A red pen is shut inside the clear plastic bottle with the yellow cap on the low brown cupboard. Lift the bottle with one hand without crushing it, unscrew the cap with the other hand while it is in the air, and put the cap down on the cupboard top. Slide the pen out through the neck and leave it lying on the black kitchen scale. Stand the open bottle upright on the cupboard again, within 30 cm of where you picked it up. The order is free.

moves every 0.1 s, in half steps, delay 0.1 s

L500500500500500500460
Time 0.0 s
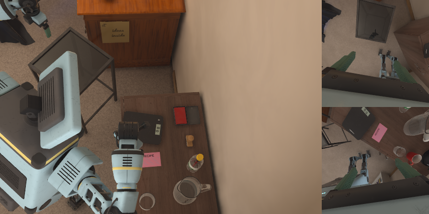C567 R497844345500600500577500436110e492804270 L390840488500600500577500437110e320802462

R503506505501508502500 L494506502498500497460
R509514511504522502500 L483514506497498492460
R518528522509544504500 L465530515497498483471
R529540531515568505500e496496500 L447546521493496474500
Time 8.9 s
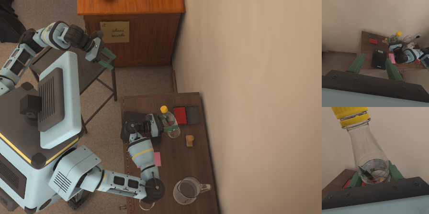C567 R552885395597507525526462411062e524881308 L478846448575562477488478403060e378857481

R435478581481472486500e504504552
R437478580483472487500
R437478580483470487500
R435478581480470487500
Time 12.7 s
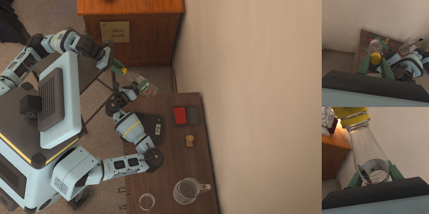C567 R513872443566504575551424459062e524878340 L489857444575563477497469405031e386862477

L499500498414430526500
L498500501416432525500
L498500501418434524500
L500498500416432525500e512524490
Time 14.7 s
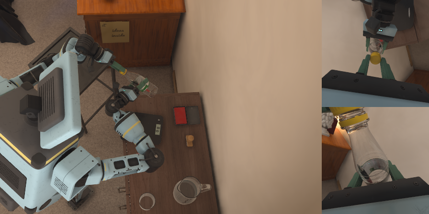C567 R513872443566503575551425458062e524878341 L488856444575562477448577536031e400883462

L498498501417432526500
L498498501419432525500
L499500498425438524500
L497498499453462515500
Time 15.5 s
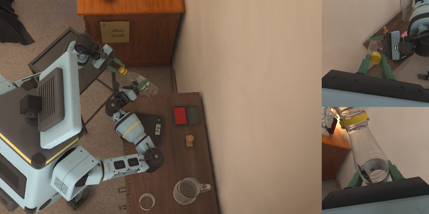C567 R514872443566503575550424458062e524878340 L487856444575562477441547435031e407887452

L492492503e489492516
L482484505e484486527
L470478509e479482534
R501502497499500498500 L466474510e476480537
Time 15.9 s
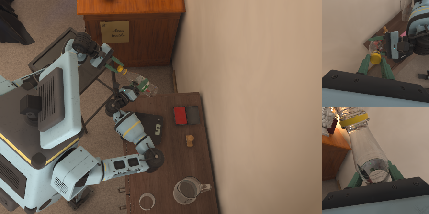C567 R514872443566503575550424458062e524878340 L485854445575562477441547435031e406886455

R505506492495500496500 L470474509e478478533
R508514483490498495500 L478482507e483482522
R517526468481498493500 L489492502e491492513
R525536453474498488500 L497496499
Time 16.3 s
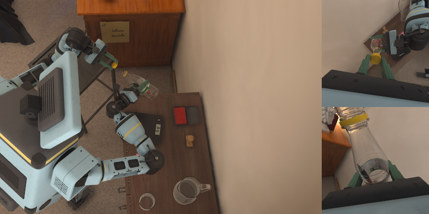C567 R515874440566505575548421463062e525878338 L479849447575562477441547435031e401882462

R530542446469498484500
R530542443468498483500e510478434 L500498500
R530546443467498485500e507478436
R532546442467498485500e504480439
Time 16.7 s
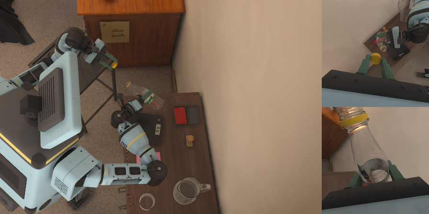C567 R521883428566515574539409483062e527874325 L479848446575562477441547435031e401881462

R532548442466498484500e502482440
R532546442468498483500e499482442
R532544442468498483500
R532544442466498484500
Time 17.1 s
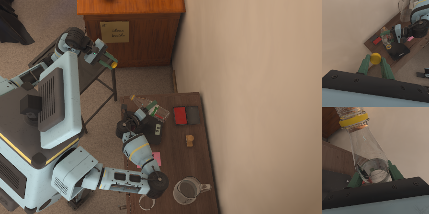C567 R528894415568524570527404507062e528870311 L479849446575562477441547435031e401881462

R531546440467498485500
R531546440467500485500
R531546440466500484500
R530544443468498483500
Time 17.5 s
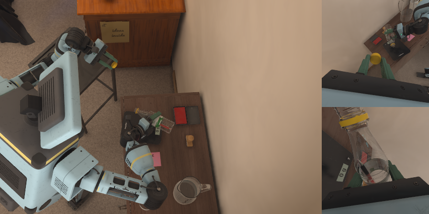C567 R535904402570532563515406531062e526867300 L479849446575562477441547435031e401881462

R527538450469498481500
R521532458473500479500
R508524476477500474500
R499514491481500470500e505512523
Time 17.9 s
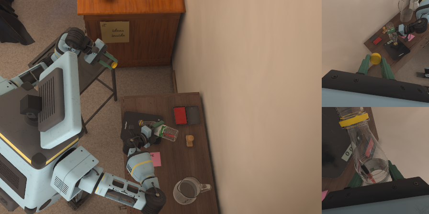C567 R540912392575534556501414551062e524866293 L479849446575562477441547435031e401881462

R494506502482500468500
R490498506485502469500
R487492506486502471500
R484484505486500471500
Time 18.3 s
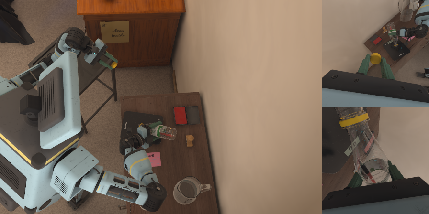C567 R539912393582523553482424562062e525870299 L479849447575562477441547435031e400881462

R483480506487500473500
R484476508487500473500
R486476509488500474500
R485478507489500476500
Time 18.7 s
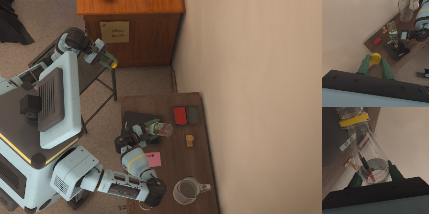C567 R535908394585510551466436569062e526873304 L479849447575562477441547435031e400881462

R489484505493500481500
R493490504495500489500
R497496502
R498500501499500498500
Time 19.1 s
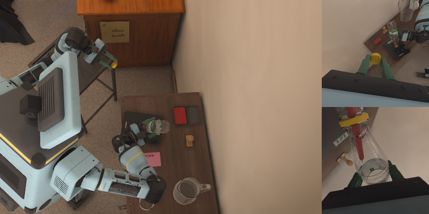C567 R533905395586503551460444572062e526875307 L479849447575562477441547435031e400881462

hold
hold
R506498498500500500500
R513496494501500502500e502486489
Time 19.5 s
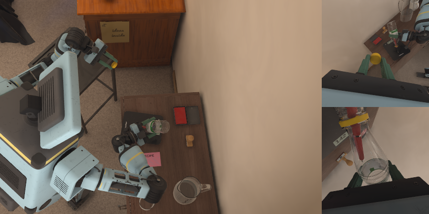C567 R533905395586503551460444572062e526875308 L479849446575562477441547435031e400881462

R524492489503500505500e502478477
R531492485505500508500
R537490484506500510500
R539490483505498511500
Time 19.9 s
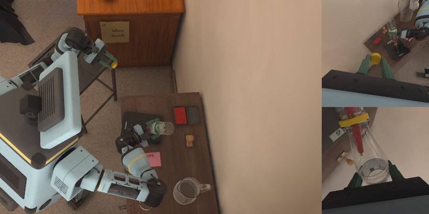C567 R539903393586506551462440570062e526871303 L479849447575562477441547435031e400881462

R539492483505498511500
R536498482504500510500
R534508483504500510500
R531520485506500513500
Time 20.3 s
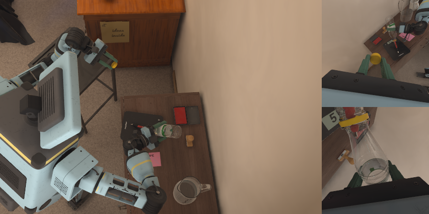C567 R547902389585511551467435568062e524866294 L479849446575562477441547435031e400881462

R527530487506500513500
R524536489506500513500
R521536489506500513500
R523536488505500511500
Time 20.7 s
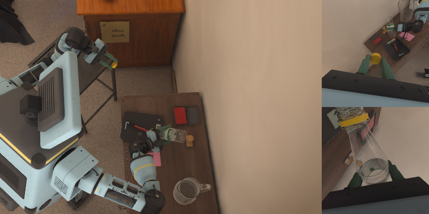C567 R553909386584517552474429565062e523865291 L479849446575562477441547435031e400881462

R527526487504500507500
R531516485502500503500
R534506483
R534500483
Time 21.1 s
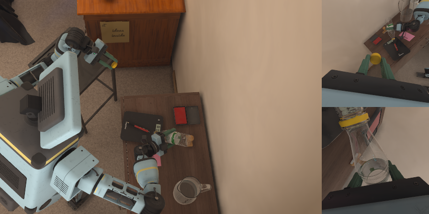C567 R559914383583519552477426563062e522865288 L479849447575562477441547435031e400881462

R526498488
R516498492
R508500495
R503500498
